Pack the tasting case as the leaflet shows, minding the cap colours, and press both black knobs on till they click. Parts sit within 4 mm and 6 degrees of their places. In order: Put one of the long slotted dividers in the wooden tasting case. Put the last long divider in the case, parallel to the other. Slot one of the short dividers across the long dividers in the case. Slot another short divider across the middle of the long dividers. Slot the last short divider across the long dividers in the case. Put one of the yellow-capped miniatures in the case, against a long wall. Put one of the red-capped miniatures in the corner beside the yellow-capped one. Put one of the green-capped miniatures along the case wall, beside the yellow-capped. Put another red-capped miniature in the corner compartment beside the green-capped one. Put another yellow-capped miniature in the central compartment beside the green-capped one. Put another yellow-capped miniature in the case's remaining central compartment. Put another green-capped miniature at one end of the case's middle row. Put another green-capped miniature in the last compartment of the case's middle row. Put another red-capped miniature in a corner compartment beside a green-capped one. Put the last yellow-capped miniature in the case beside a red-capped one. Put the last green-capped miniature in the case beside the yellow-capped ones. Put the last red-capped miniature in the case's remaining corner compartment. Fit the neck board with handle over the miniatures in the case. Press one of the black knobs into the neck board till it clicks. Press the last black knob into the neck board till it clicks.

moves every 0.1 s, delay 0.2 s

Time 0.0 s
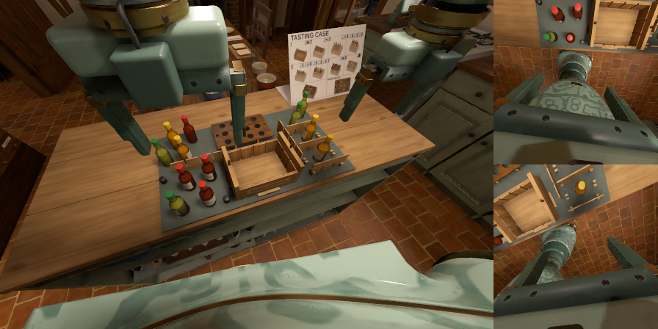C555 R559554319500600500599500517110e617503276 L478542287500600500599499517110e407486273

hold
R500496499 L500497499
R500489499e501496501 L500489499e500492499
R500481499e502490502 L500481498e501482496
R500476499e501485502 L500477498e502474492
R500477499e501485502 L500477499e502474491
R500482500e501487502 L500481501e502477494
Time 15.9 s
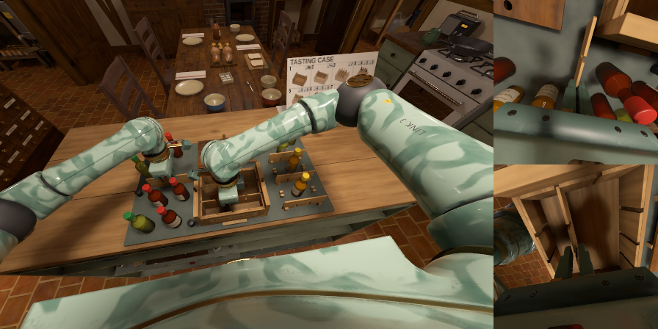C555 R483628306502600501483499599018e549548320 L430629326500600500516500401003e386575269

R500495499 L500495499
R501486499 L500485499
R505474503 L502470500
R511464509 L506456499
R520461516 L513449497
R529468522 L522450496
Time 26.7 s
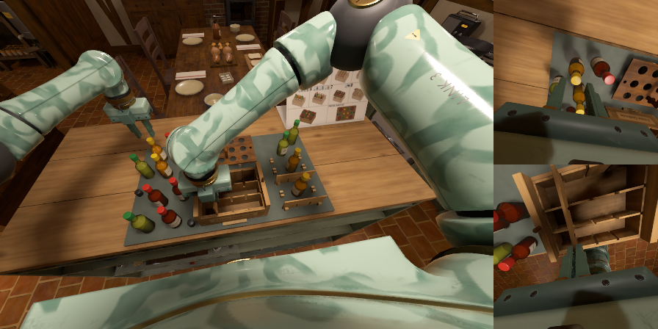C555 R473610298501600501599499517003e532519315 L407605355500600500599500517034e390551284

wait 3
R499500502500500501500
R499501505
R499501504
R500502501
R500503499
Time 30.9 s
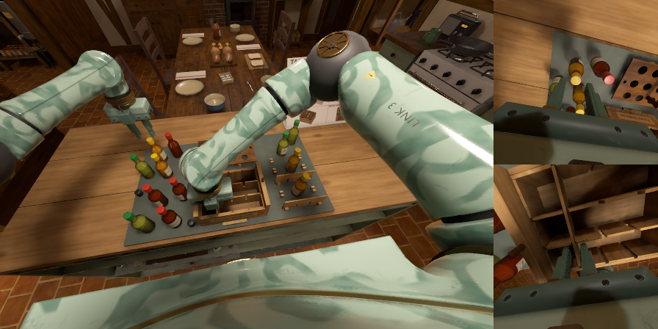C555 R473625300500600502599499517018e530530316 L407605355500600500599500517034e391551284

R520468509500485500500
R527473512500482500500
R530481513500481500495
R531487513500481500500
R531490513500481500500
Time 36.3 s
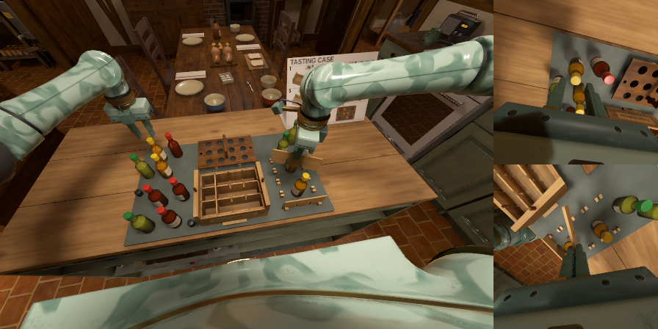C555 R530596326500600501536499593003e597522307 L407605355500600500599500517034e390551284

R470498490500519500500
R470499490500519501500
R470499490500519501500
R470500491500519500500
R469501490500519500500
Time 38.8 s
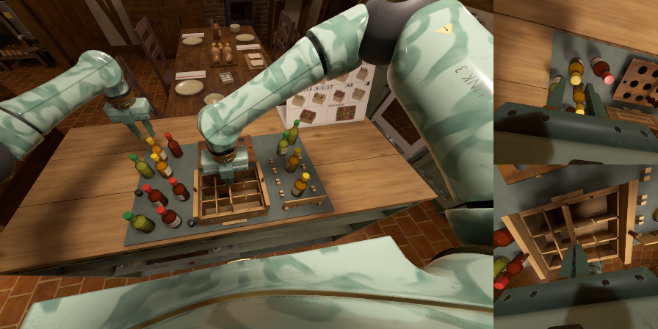C555 R483610312501600496599499516003e544519317 L407605355500600500599500517034e390551284

hold
R501500500
R501501500499500501500
R501505500
R500508500
R500507500
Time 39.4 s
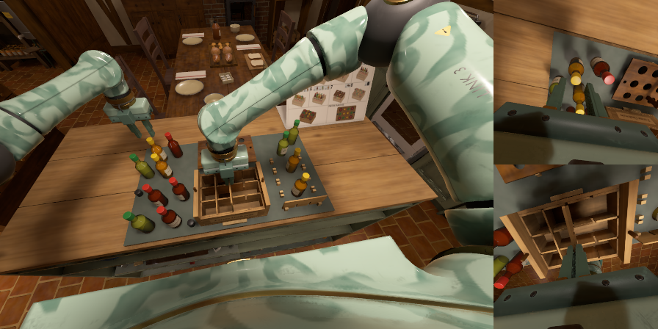C555 R483611312501600494599500517003e545520318 L407605355500600500599500517034e390551284

R500504499
R500503499
R500503499
R500503499
R500503499
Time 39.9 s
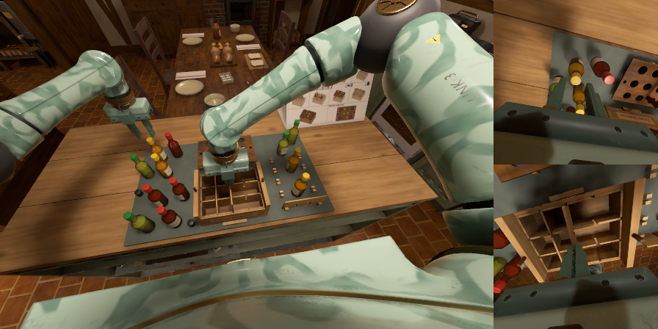C555 R483614312501600494599500517003e544522318 L407605355500600500599500517034e390551284

hold
hold
R501497499
R501493499
R500493499
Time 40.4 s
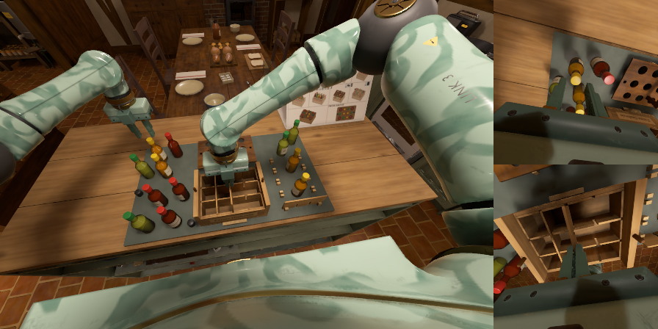C555 R483613312501600494599500517003e544522318 L407605355500600500599500517034e390551284

hold
hold
hold
hold
R501501499500500499500
R501502499
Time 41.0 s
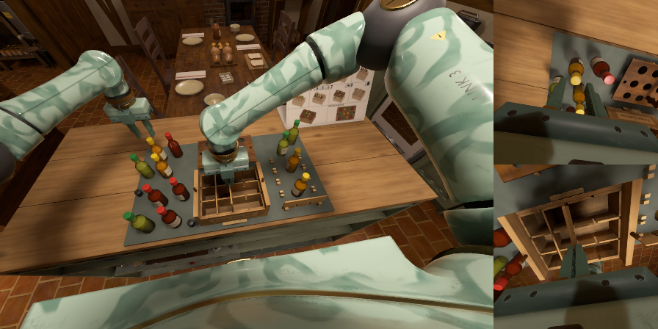C555 R483612312501600494599500517003e545520318 L407605355500600500599500517034e390551284

R500502500
R500503500
R500504499
R500504499
R500503499
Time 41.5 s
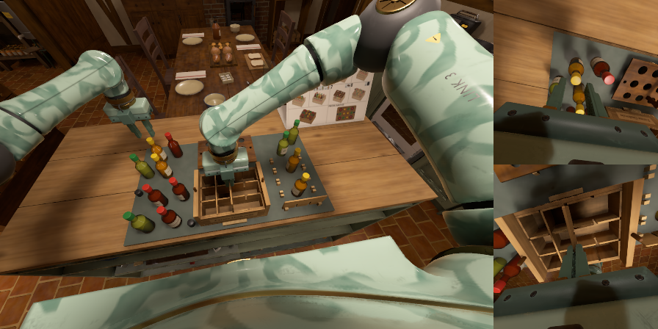C555 R483614312502600494599499517003e544521318 L407605355500600500599500517034e390551284

R500503499
hold
hold
R501498499
R501493499
R500493499
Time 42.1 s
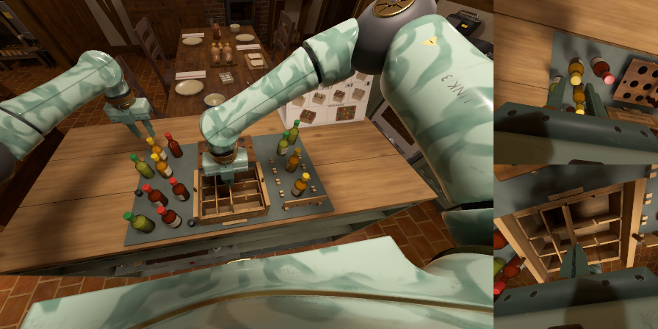C555 R483614312502600493599499517003e544522318 L407605355500600500599500517034e390551284

hold
R500499500
hold
hold
R500500500501500500500
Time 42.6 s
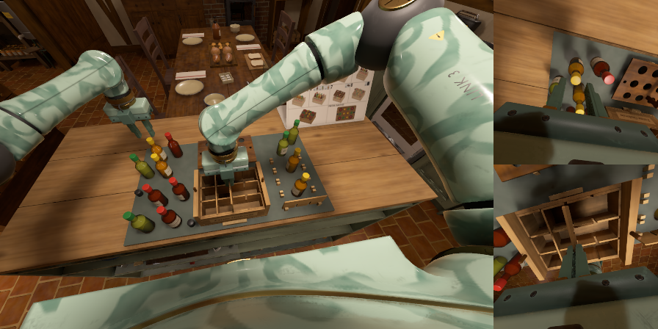C555 R483612312502600494599499517003e544520318 L407605355500600500599500517034e390551284

R500500500502500501500
R500500500
R500501500
R500503499
R500504499
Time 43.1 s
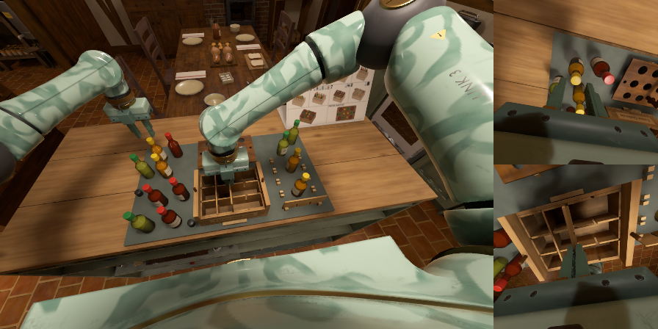C555 R483612312501600496599500517003e544520318 L407605355500600500599500517034e390551284

R500503499
R500503500
hold
hold
R501502499
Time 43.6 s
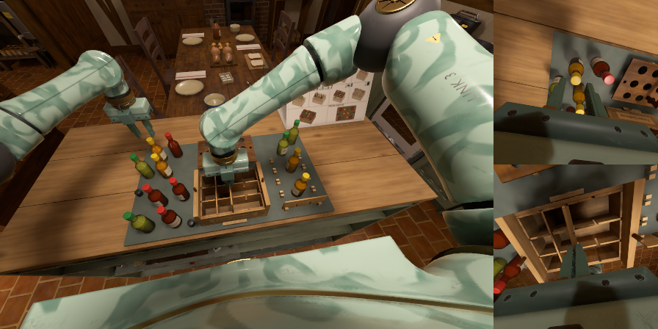C555 R483614312501600495599500517003e544521318 L407605355500600500599500517034e390551284

hold
hold
R500497499
R500493499
R500493499
hold
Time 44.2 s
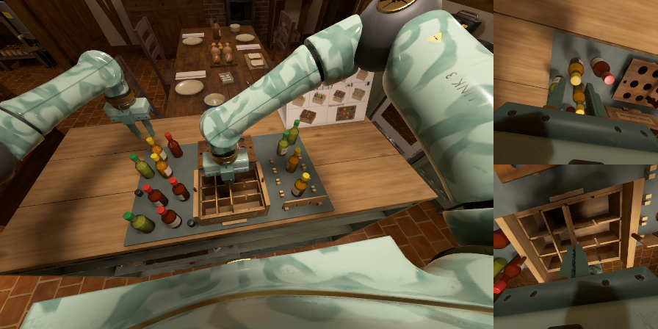C555 R483612312501600496599500517003e544520318 L407605355500600500599500517034e390551284

hold
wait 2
R501500499501500500500
R501502499
R500502500
R500503500
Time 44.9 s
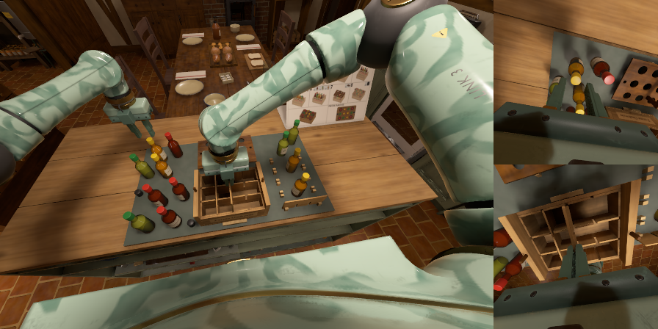C555 R483612312501600497599499517003e544519318 L407605355500600500599500517034e390551284

R500503499
R500504499
R500503499
R500503499
hold
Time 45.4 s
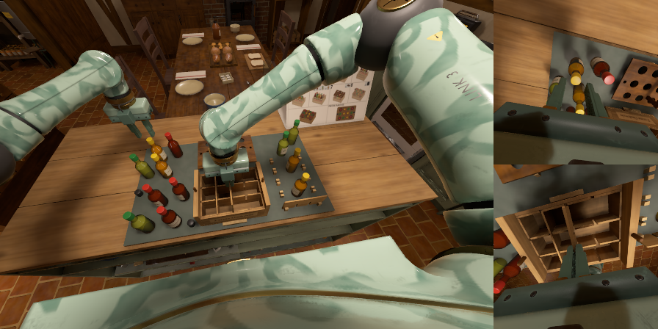C555 R483613312501600496599499517003e544521318 L407605355500600500599500517034e390551284

hold
R501498499
R501494499
R500493500
hold
hold
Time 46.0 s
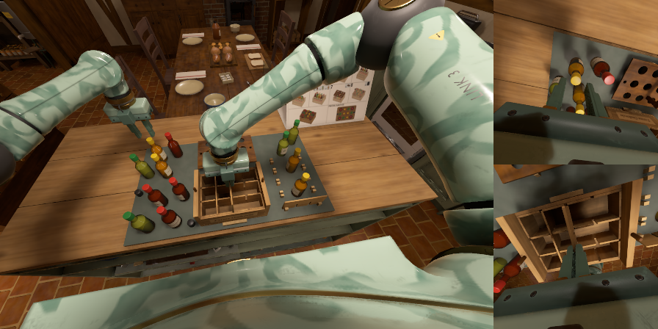C555 R483612312501600497599499517003e544519318 L407605355500600500599500517034e390551284

hold
R500500499500500499500
hold
R500501500
R501503500
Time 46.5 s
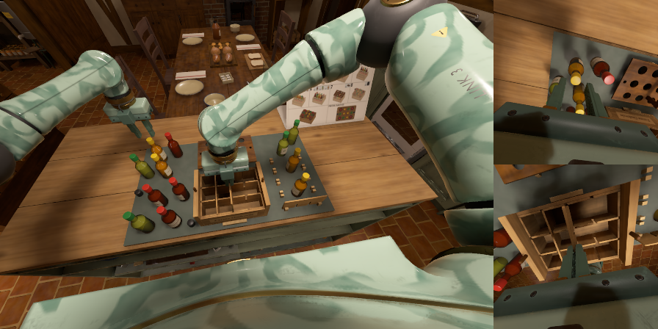C555 R483612312502600497599499517003e544519318 L407605355500600500599500517034e390551284

R501504500
R500503500
R500503500
R500503499
R500503499
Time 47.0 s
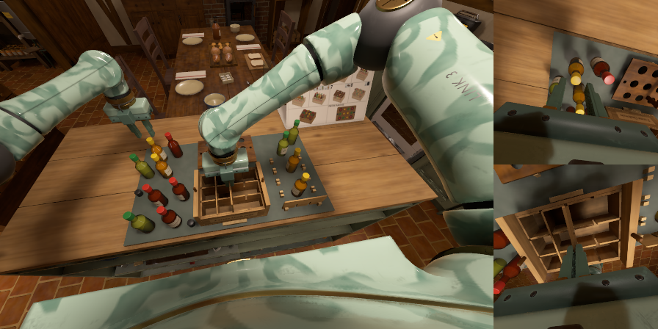C555 R483613312502600497599499517003e543520318 L407605355500600500599500517034e390551284

hold
hold
R501497499
R501493499
hold
R500497499
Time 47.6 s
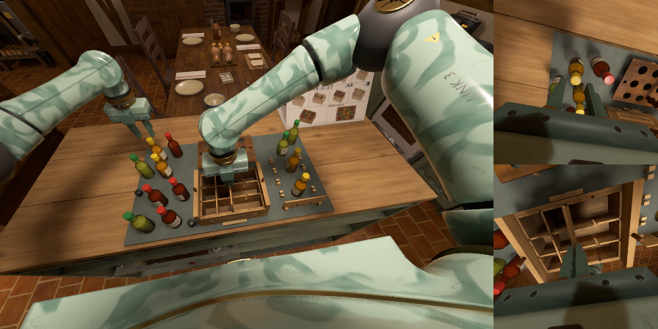C555 R483613312502600497599499517003e544520318 L407605355500600500599500517034e391551284

hold
hold
R500498500502500501500
R500498500504500501500
R500498500504500501500
